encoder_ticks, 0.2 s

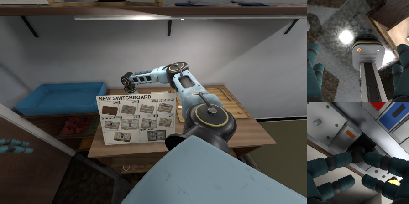R joints 83 57 -103 73 -86 75 -65, 507 -402 61, -8 1 -100, -17 -99 0, 13, tips 18 -14 108, 19 15 108, -19 13 108, -19 -12 107. L joints 117 30 -114 85 -66 84 -42, 522 142 271, 0 0 -100, 0 -100 0, 112, tips 19 66 131, 19 -66 131, -19 -66 131, -19 66 131. Torso joints 703. Base. Head -54 46. Camera 101 -67 624, 40 -57 -72, -81 -58 0
2990,2701,873,2873,1070,2897,1303,13,18,-14,108,19,15,108,-19,13,108,-19,-12,107,3383,2391,752,3011,1300,2999,1572,112,19,66,131,19,-66,131,-19,-66,131,-19,66,131,703,0,0,2048,1429,2569

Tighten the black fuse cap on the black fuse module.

3001,2698,857,2873,1106,2871,1709,11,19,-14,109,19,14,108,-19,13,108,-19,-13,107,3383,2391,753,3010,1300,3000,1572,112,19,66,131,19,-66,131,-19,-66,131,-19,66,131,702,0,0,2048,1431,2569
